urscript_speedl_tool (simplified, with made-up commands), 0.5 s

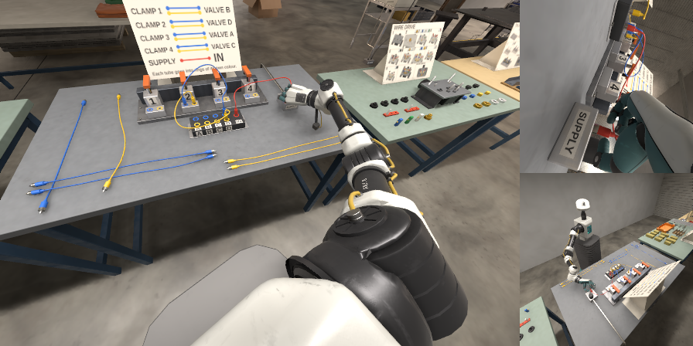R 156 443 756, -15 36 92, -99 -8 -13, 13, tips 17 27 106, 17 67 107, 6 43 73, -10 41 64, -22 40 57. Base. Camera 503, 5 82 58, 100 -6 0

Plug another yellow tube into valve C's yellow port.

speedl(in_tool([-0.032, 0.048, -0.073, -0.16, 0.20, 0.03]), a=5)
rq_move(219)
set_thumb([0.000, 0.000, 0.000])
set_index([0.000, 0.000, 0.000])
set_middle([0.000, 0.000, 0.002])
set_ring([0.000, 0.000, 0.003])
set_little([0.002, -0.001, 0.002])
set_base([0.000, 0.000, 0.000])
